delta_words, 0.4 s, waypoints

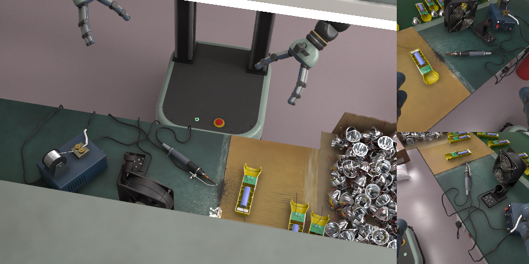R -232 1176 1205, 53 67 -52, -63 -9 -77, 126, tips 0 -75 146, 12 74 147, -12 74 147. L 258 1240 1063, -64 65 -41, -60 -9 79, 126, tips 0 75 145, 12 -74 147, -12 -74 147. Camera 1501, 2 81 58, 100 -3 0

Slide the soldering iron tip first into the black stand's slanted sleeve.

R right 12 down 7 near 12 tipaway 0 close 18t500512500i500488500m500488500 L right 0
